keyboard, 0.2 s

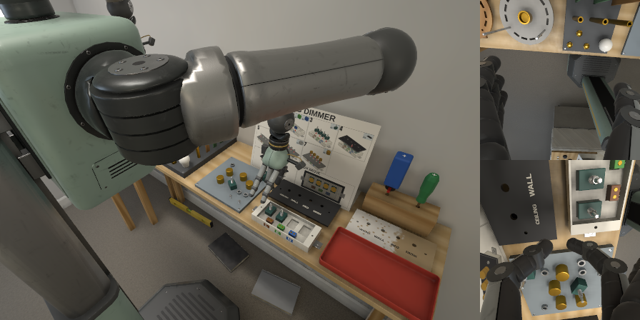R 83 574 604, -5 100 -6, -64 -8 -76, 16, tips 0 -18 145, 23 101 130, 0 16 146, -23 99 133. L -386 305 915, 0 100 0, 77 0 -64, 126, tips 0 76 145, 23 -74 147, 0 -74 147, -23 -74 147. Base. Camera 654, -4 61 79, 100 6 0

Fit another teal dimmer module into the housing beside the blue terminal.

R> a11 r2 w45 x1 index 0 1 0 ring 0 1 -1
